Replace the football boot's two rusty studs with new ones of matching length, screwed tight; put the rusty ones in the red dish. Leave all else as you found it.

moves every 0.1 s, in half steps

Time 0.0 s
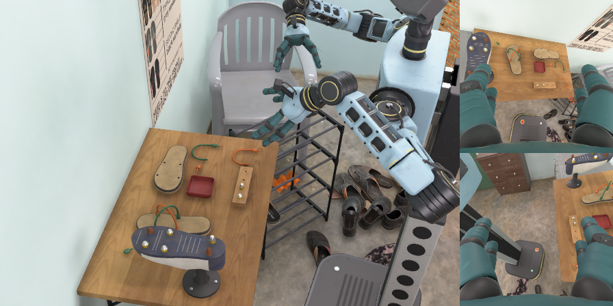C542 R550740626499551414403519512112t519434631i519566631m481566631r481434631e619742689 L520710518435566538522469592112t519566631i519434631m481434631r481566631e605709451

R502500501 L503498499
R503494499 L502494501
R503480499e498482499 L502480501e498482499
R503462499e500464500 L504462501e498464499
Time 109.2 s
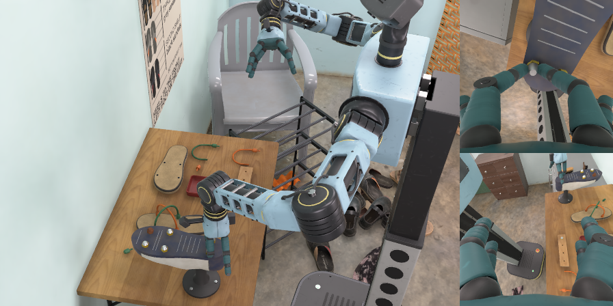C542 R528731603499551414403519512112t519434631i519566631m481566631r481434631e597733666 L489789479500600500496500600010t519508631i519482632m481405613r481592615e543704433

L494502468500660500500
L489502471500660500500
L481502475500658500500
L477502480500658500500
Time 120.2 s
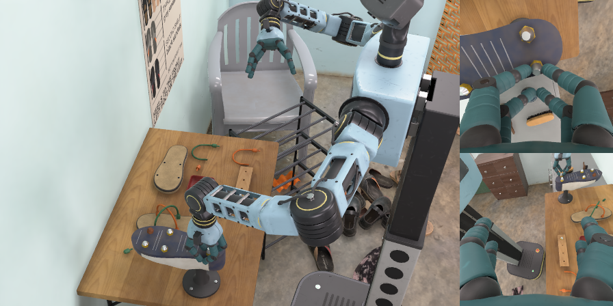C542 R528731603499551414403519512112t519434631i519566631m481566631r481434631e597733666 L482788474500600500591500458013t520515629i519486629m481492630r481508630e542707434

L503460499t499508501i500493501m500489500r500511500
L504468499t499504502i500496502m500490501r500510501
L504480501
hold
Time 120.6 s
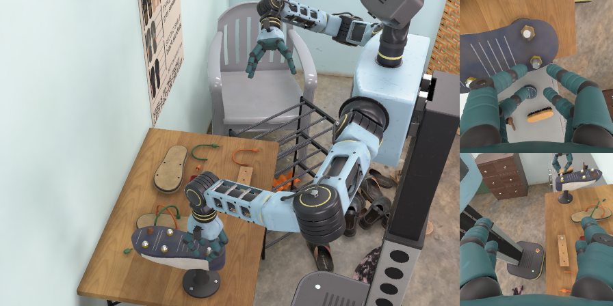C542 R528731603499551414403519512112t519434631i519566631m481566631r481434631e597733666 L482784474500600500591500458024t519520631i519481631m481482631r481518631e543704433

L502496501
Lr500501500
hold
L499494502501488504500m500499500
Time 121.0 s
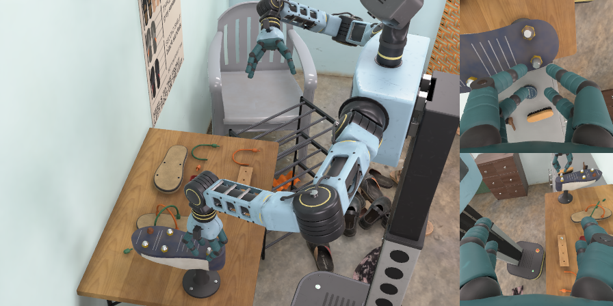C542 R528731603499551414403519512112t519434631i519566631m481566631r481434631e597733666 L482784474500600500591500458023t519520631i519481631m481481631r481519631e543704433

L494486506502466513500
L484476509504438520500
L478468516508412526500
L472466522515394526500
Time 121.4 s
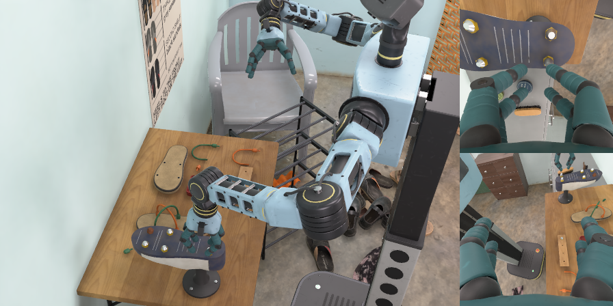C542 R528731603499551414403519512112t519434631i519566631m481566631r481434631e597733666 L480781475491600501598509485023t519520631i519481631m481480631r481519631e544701433

L465468528521384526500
L459474535527378521500
L455480540532374517500
L449488544534372511500
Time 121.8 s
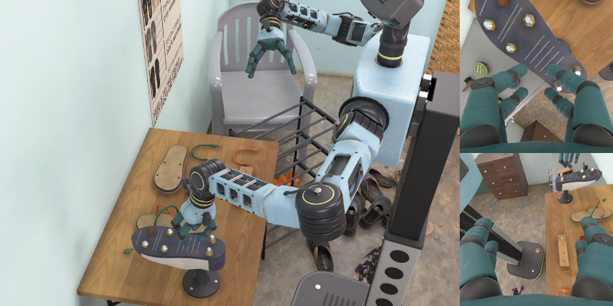C542 R528731603499551414403519512112t519434631i519566631m481566631r481434631e597733666 L473776480478597502585518550023t519520631i519481631m481480631r481519631e543703433

L444498549537370504500
L441508552535370497500
L439520551533372490500e439600551
L439526551528374484500
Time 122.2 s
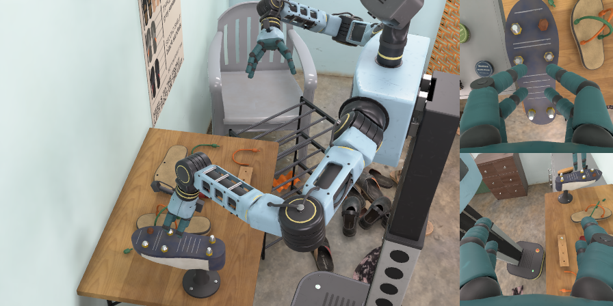C542 R528731603499551414403519513112t519434631i519566631m481566631r481434631e597733666 L462778489477597504521501598023t519520631i519481631m481480631r481519631e536717438

L439530551522376478500
L442528548517384474500
L445524545509396472500
L452518537504412474500
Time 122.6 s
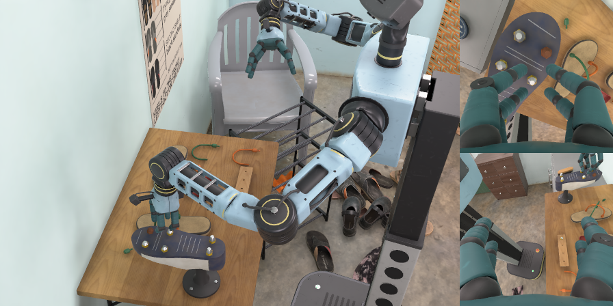C542 R528731603499551414403519513112t519434631i519566631m481566631r481434631e597733666 L452782496490599503459493591023t519520631i519481631m481480631r481519631e524730452

L460512531500430475500
L472506522496450480500
L485502514496470488500
hold
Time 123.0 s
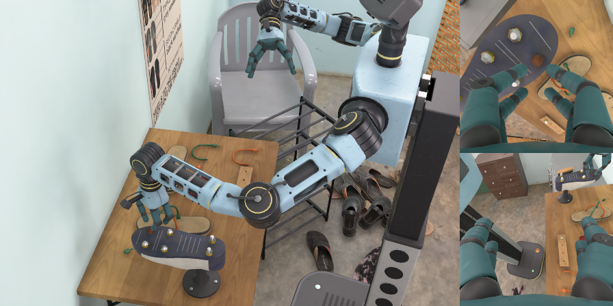C542 R528731603499551414403519513112t519434631i519566631m481566631r481434631e597733666 L447784500500600500435500576023t519520631i519481631m481480631r481519631e516732464

L502498501
hold
L503498499
L500502500
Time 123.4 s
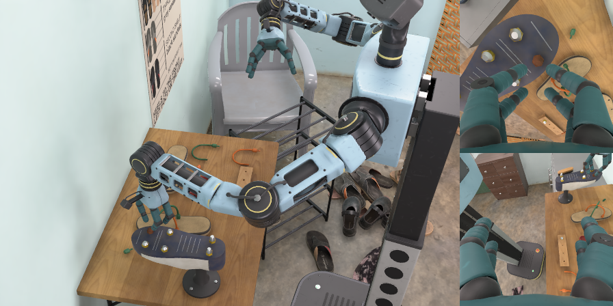C542 R528731603499551414403519512112t519434631i519566631m481566631r481434631e597733666 L447784499500600500434500575023t519520631i519481631m481480631r481519631e516732465

L500516500500504500500
L500532500500508500500
L501538498
L503534499
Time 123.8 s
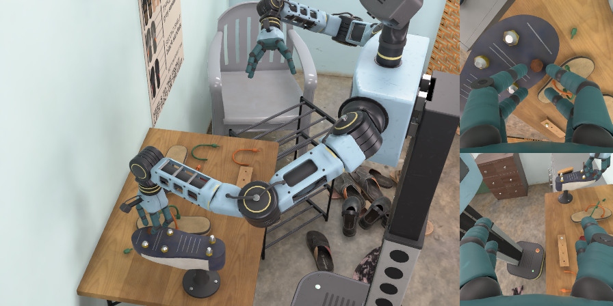C542 R528731603499551414403519512112t519434631i519566631m481566631r481434631e597733666 L447788499500600500437501577023t519520631i519481631m481480631r481519631e516733466

L503520499
hold
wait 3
L502496501
hold
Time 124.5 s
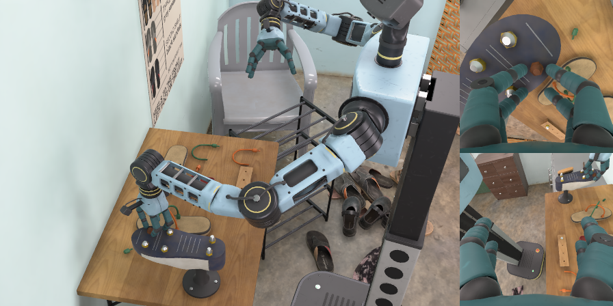C542 R528731603499551414403519512112t519434631i519566631m481566631r481434631e597733666 L447790499500600500437500578023t519520631i519481631m481480631r481519631e516734466

hold
hold
Lt500494500i500505500m500505500r500495500
L504498499
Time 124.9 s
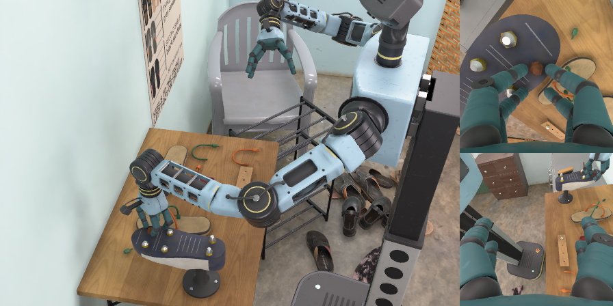C542 R528731603499551414403519512112t519434631i519566631m481566631r481434631e597733666 L446790499500600500437500578019t519517631i519482631m481482631r481518631e516734466

Lr500495500
Lt500497500i500505500m500505500r500495500
Lt500499499i500499500m500505500r500495500
Lr500495500
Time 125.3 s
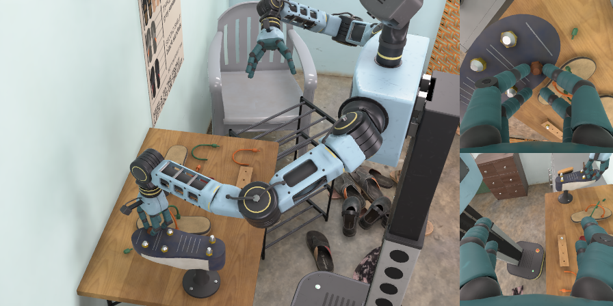C542 R528731603499551414403519512112t519434631i519566631m481566631r481434631e597733666 L447790499500600500437500578015t519515632i519484632m481487631r481513631e516734466

Li500499499m500505500r500495500
Lt500499500m500505500r500495500
Lr500495500
L504500499m500505500r500495500
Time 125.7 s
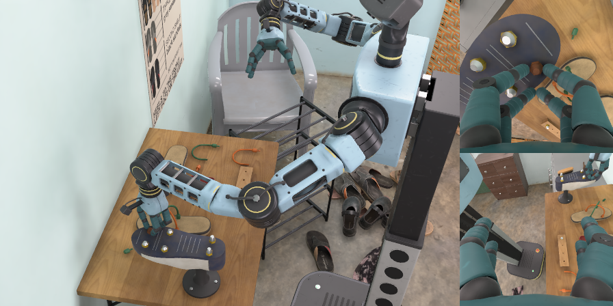C542 R528731603499551414403519512112t519434631i519566631m481566631r481434631e597733666 L447790499500600500437500578016t519516631i519483631m481492631r481507631e516734466

L503504499t500494498i500508498m500507497r500492497
Lt500482492i500525488m500524486r500476485
L502504501500498500500t500472484i500538475m500536471r500464470
L501502503500482500500t500470482i500541470m500539466r500461465
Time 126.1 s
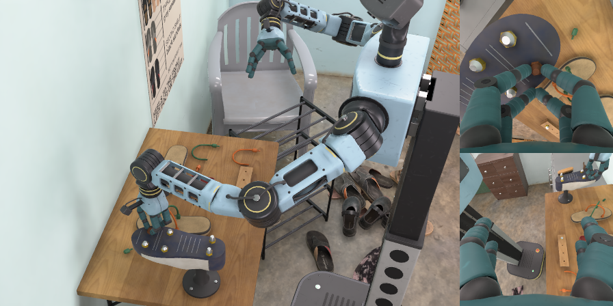C542 R528731603499551414403519512112t519434631i519566631m481566631r481434631e597733666 L446790500500600500437500577004t519509629i519489629m481495630r481504630e516734466

L499502504502460501500t500472483i500539472m500538468r500463467
L496506507502436501500t500480488i500532478m500536471r500464470
L491506508501416498500t500479487i500533477m500536470r500464469
L489506509501400498500t500478487i500533476m500537469r500463468
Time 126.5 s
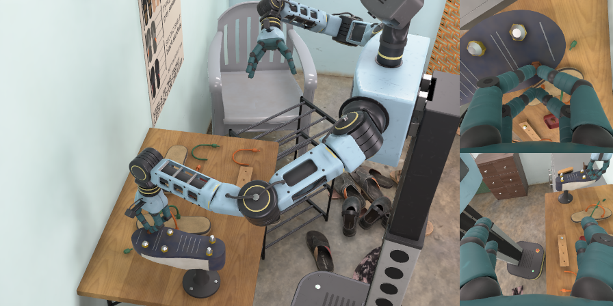C542 R528731603499551414403519512112t519434631i519566631m481566631r481434631e597733666 L445790500500600500414500551000t518508628i519491628m481495630r481504630e515734468

L487506506501394498500t501477486i500534474m500538467r500462466
L490506505502420501500
L495506503502452501500
hold
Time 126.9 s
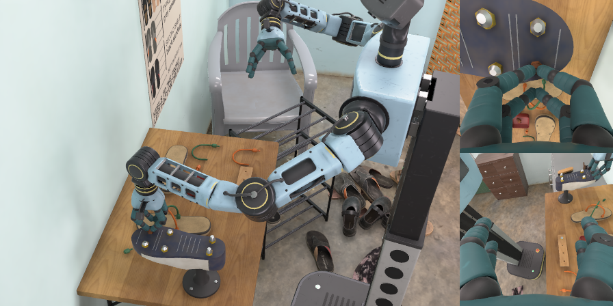C542 R528731603499551414403519512112t519434631i519566631m481566631r481434631e597733666 L443790501500600500401500512000t519508628i519491628m481495630r481504630e514735471

hold
hold
hold
L496504501500458500500
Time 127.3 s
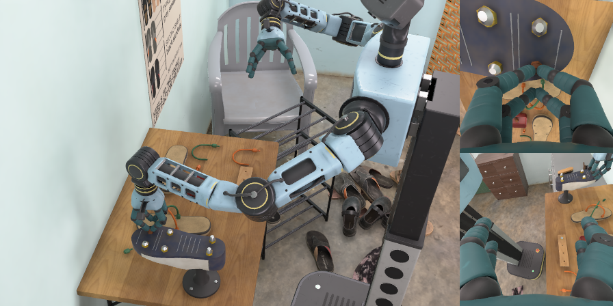C542 R528731603499551414403519512112t519434631i519566631m481566631r481434631e597733666 L443790501500600500400500510001t519508628i519491628m481495630r481504630e514735471

L490500499500416500500
L484500497502382501500
L484500492502368501500
L483500488502362501500e492506529
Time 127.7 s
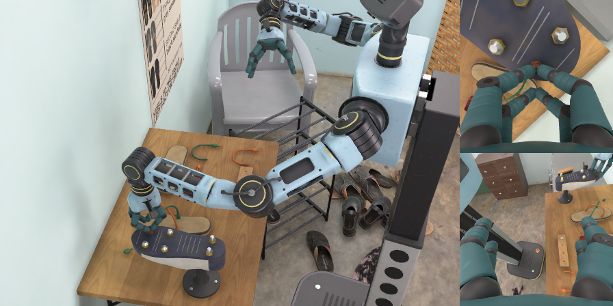C542 R528731603499551414403519512112t519434631i519566631m481566631r481434631e597733666 L441790501500600500409500459001t519508628i519491628m481495630r481504630e513735474

L486500485500360500500
L489500482500360500500
L492500480500362500500
L496500480499362502500
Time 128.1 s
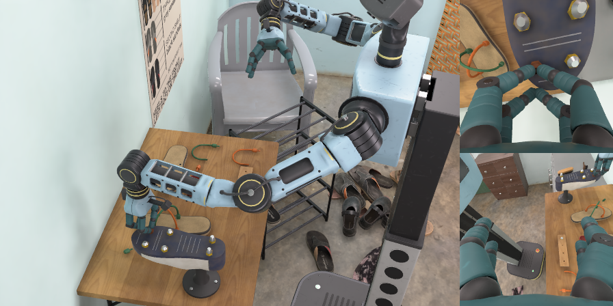C542 R528731603499551414403519512112t519434631i519566631m481566631r481434631e597733666 L439789498500600500473500404001t519508628i519491628m481495630r481504630e512736477

L501498479499370502500
L503498484499404502500
hold
L501498496500478500500
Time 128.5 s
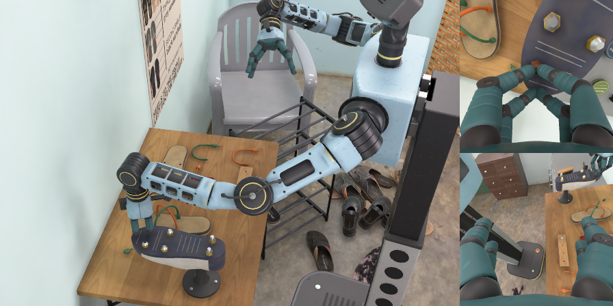C542 R528731603499551414403519512112t519434631i519566631m481566631r481434631e597733666 L438789495500600500523500403001t519508628i519491628m481495630r481504630e513737476

hold
hold
hold
hold
Lt500507500i500504496m500506495r500493495
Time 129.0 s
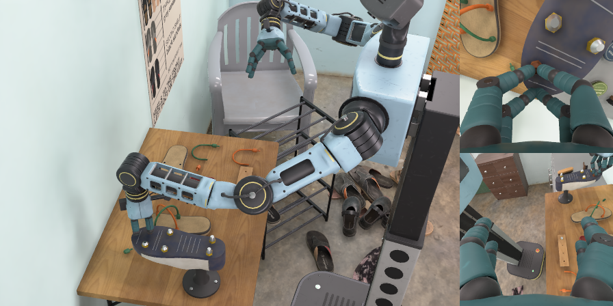C542 R528731603499551414403519512112t519434631i519566631m481566631r481434631e597733666 L438789495500600500524500403002t519508628i519491628m481495630r481504630e513737477

Lt500516499i500493498m500488501r500511501
Lt500515498m500482505r500518505
Lt500516499i500493498m500482505r500518505
Lt500502502i500490502m500481504r500519504
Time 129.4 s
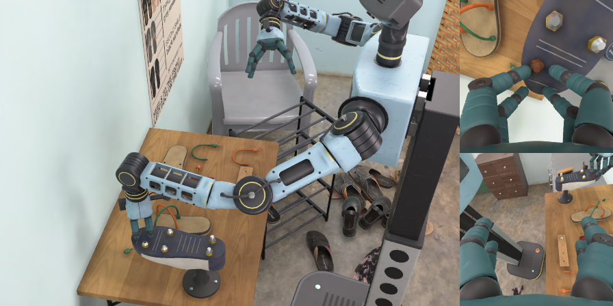C542 R528731603499551414403519512112t519434631i519566631m481566631r481434631e597733666 L438789495500600500524500403024t519525627i519485626m481479634r481519634e513737477

Lt499497503i500494504m500481502r500519502
Lt499494503i500498503m500481501r500519501
Li500499503m500481500r500519500
Lt500497501m500480498r500520499
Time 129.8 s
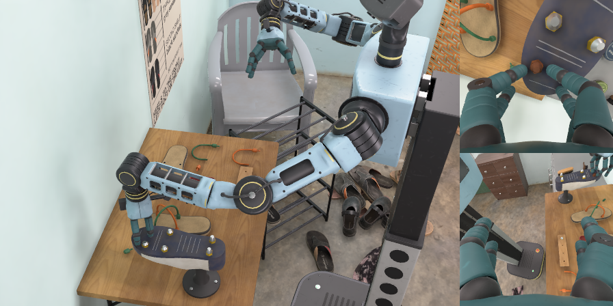C542 R528731603499551414403519512112t519434631i519566631m481566631r481434631e597733666 L438789495500600500524500403023t518520630i519481629m481461635r481537636e513737477

Lm500481497r500520498
L504498499t500500501i500500501m500481496r500519496
Lm500481495r500519495
Lm500481493r500519493
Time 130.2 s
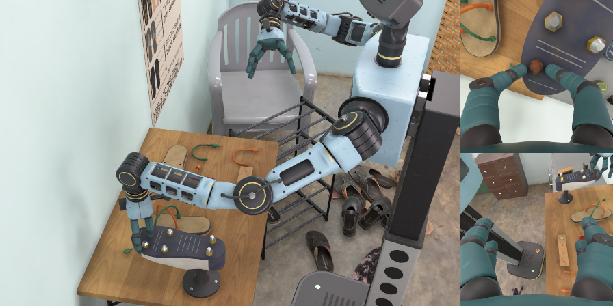C542 R528731603499551414403519512112t519434631i519566631m481566631r481434631e597733666 L438789495500600500524500403023t519519631i519480631m481436631r481562632e513737476

Lm500482491r500518492
L503492499m500490496r500510496
L503478499m500491495r500509495
L503472503500524500500m500492495r500509495
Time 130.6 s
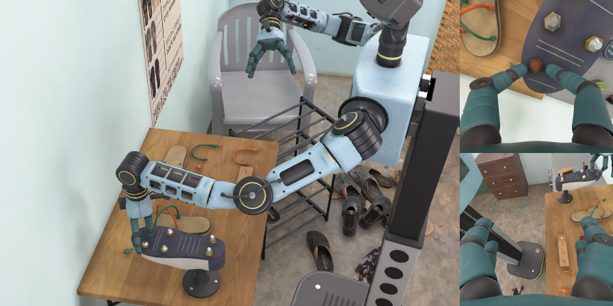C542 R528731603499551414403519512112t519434631i519566631m481566631r481434631e597733666 L438788495500600500524500403023t518520631i519480631m481423625r481575626e513736476

L503476511500570500500m500491494r500509494
L504486518500612500500r500508495
L507494523500636500500r500506496
L511498523500644500500m500497498
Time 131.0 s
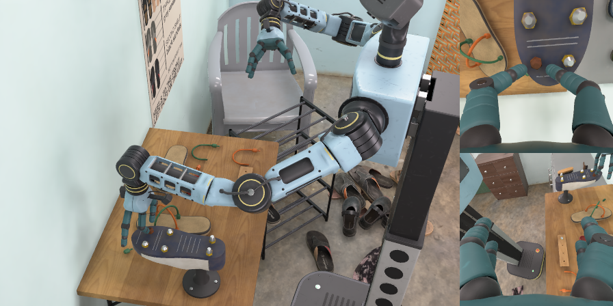C542 R528731603499551414403519512112t519434631i519566631m481566631r481434631e597733666 L439786498500600500466500406023t518520631i519480631m481414620r481585620e512735476

L516498520500648500500m500497498r500503498e501500496
L520498517500650500500r500503498
L523498512500650500500m500498499
L525498508500650500500m500498499r500502499
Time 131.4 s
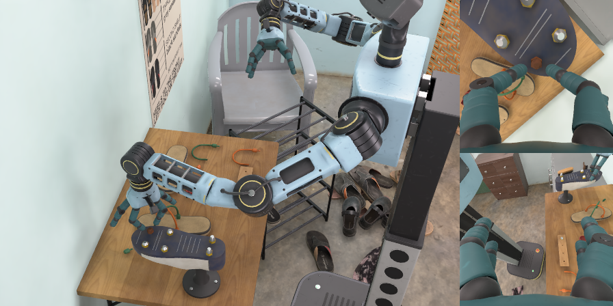C542 R528731603499551414403519512112t519434631i519566631m481566631r481434631e597733666 L441786501500600500412500453023t518520631i519480631m481412618r481587618e513734474

L527500503500650500500m500498499r500502499
L528500499500650500500m500497498r500502499
L527500494501650498500m500497498r500503498
L525498489501650498500r500503498
